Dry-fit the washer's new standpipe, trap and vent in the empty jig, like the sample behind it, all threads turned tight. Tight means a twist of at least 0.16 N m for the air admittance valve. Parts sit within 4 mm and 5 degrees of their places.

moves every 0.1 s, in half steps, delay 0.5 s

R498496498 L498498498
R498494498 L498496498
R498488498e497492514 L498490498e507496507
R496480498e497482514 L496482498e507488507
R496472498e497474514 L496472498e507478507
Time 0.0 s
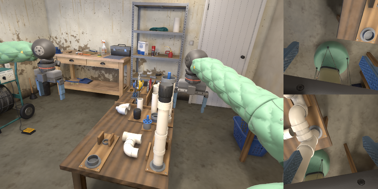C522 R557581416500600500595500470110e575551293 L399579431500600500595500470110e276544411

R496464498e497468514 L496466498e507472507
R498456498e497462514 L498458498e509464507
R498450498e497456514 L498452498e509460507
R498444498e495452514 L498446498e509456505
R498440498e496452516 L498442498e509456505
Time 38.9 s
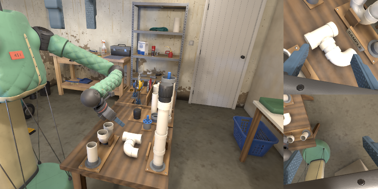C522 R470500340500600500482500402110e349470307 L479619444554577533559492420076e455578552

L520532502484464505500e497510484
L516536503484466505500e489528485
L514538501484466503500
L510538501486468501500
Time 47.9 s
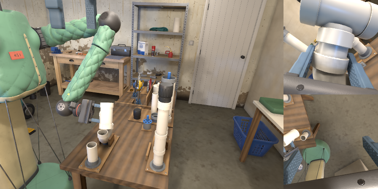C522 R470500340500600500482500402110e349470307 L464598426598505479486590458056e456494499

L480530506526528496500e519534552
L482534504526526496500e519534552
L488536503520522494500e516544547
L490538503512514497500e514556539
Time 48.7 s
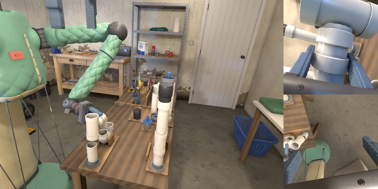C522 R470500340500600500482500402110e349470307 L455609428583512446486599500056e464507518

L498504502504502498500e503510506
L498514500508502497500e503522506
L498520500e505534514
L498522500502500500500e506542518
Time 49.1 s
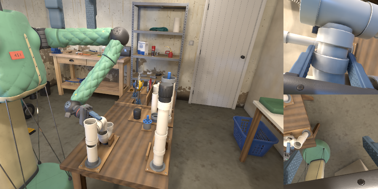C522 R470500340500600500482500402110e349470307 L455613428582513444486599503056e465512521

L498522502e506544522
L496524502e503546516
Re514506505 L498524504e502546518
L500528504e502546520
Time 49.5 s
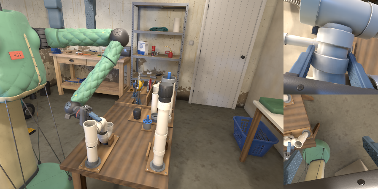C522 R469500340500600500482500402110e349470307 L454616427582514444488599507056e465515523

L500522504504500500500e500544522
L500518504502500500500e500540522
L501514506500498500500e500540526
L501510506500498500500e500532522
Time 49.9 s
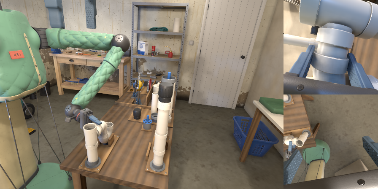C522 R469500340500600500482500402110e349470307 L454620427582513444488599505056e466525528

Le499526516
hold
hold
L500504504e499516506
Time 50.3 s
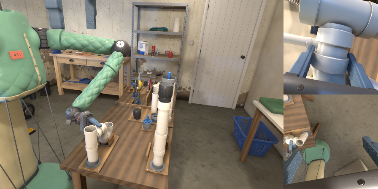C522 R469500340500600500482500402110e349470307 L454623428582513444487599504056e466533534

L500500504498500500520e500520520
L501498506e498526524
Le498526524
L498496504498498500500
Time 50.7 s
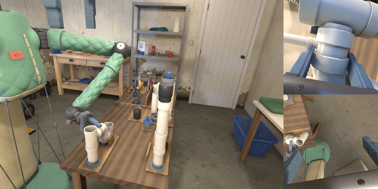C522 R469500340500600500482500402110e350470307 L454623428582513444487599504056e466535536

hold
L496494500500500500500
hold
hold
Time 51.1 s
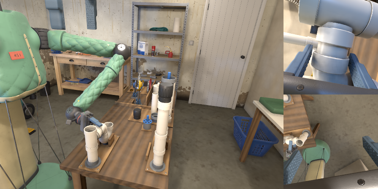C522 R470501340500600500482500402110e350470307 L455623428582513444487599503076e466539541

hold
L478494518e495536535
L451490535e487576572
L427488557498498502500e475606603
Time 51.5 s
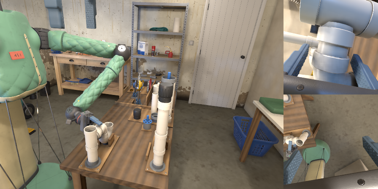C522 R469500340500600500482500402110e349470307 L454623428582513444486599503076e466539541

L420484570498496504500e465614618
L436482586497490512500e459594622
L463480600496484520500
L498476605494478525500
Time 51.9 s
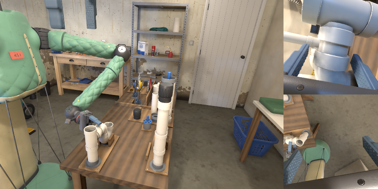C522 R470500340500600500482500402110e349470307 L450622431582513444486599503076e465546548

L524474606493476529500e475476615
L546472602493476529500e475456615
L557470597495476529500e470448613
L563470593495474531500e466448610
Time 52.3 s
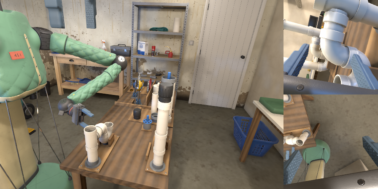C522 R469500340500600500482500402110e349470307 L438619448584520450477597501076e458564572

L568468588495474531500e465442600
L570468582495476531500e464438592
L573466578495476529500e463440582
L577466577495474531500e463440576
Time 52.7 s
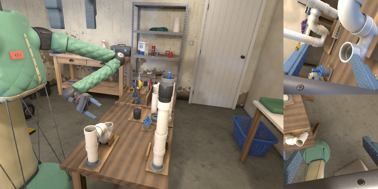C522 R470500340500600500482500402110e349470307 L447614469586536463458590491076e452557597

L577468575493474531500e462446568
L579468575493474531500e463448560
L579468575495476531500e466454547
L581468573495476531500e471456539
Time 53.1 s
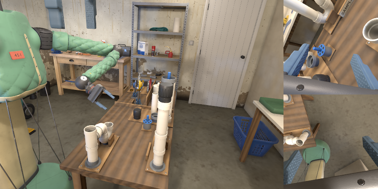C522 R469500340500600500482500402110e349470307 L462608486581554477442579479076e444545617

L577472571495476531500e478462526
L579470571495474531500e482466524
Re517500506 L577474571495474531500e487474515
L579476571495476531500e495478507
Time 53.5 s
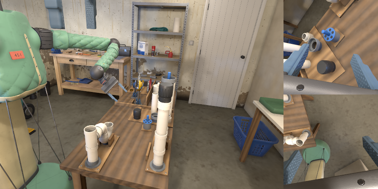C522 R470500340500600500482500402110e349470307 L479601501570570488431563464076e436533630

L579480573495476531500e498486502
L575484573495476529500e506490497
L577488575495474529500e511492491
L577496575495474531500e517498484
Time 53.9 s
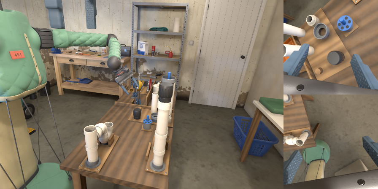C522 R470500340500600500482500402110e349470307 L496596515555584496427545449076e431526637

L573504576495476531500e522504478
L571518578495476531500e526510474
L567532574495476529500e531516467
L554554565496476526500
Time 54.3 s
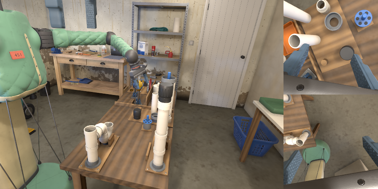C522 R470500340500600500482500402110e349470307 L515593532533595501430525433076e429523638

L539570553496478524500
L519570532497486516500
L507556515499494506500
L500532504
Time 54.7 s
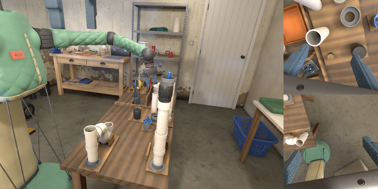C522 R470500340500600500482500402110e349471307 L528597546513599501438509422076e432523635

hold
L496498500
hold
hold
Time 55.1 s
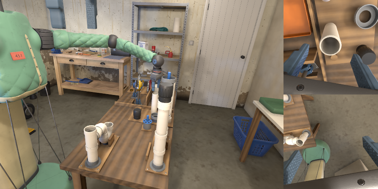C522 R470500340500600500482500402110e349471307 L534611553500600500446500416076e436530631

hold
L498498498
L498498498
hold
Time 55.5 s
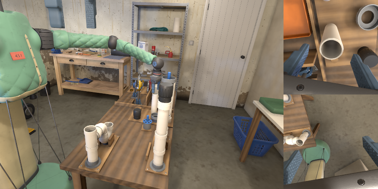C522 R469500340500600500482500402110e349471307 L534612553500600500446500416076e436531631

hold
L496520502
L496544502e516518478
L496562502
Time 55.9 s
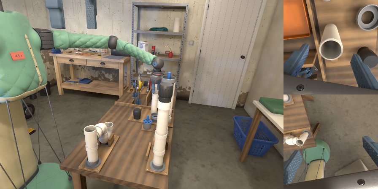C522 R470500340500600500482500402110e349471307 L534613553500600500446500416076e436531631

L498564500
L496562500
L498548500500500500500
L498526502
L498512500
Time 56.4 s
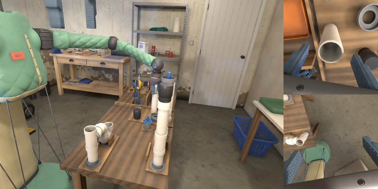C522 R469500340500600500482500402110e349470307 L534619553500600500446500416076e437533630

hold
hold
L498496502500500500460
L498498502500500500460
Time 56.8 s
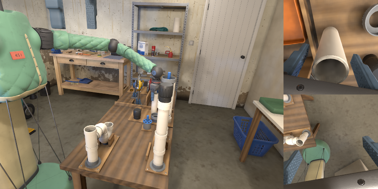C522 R470500340500600500482500402110e349471307 L534631553500600500446500416076e437538628

L498498500500500500460
L498498500500500500460
L498498500500500500460
L498498502500500500490
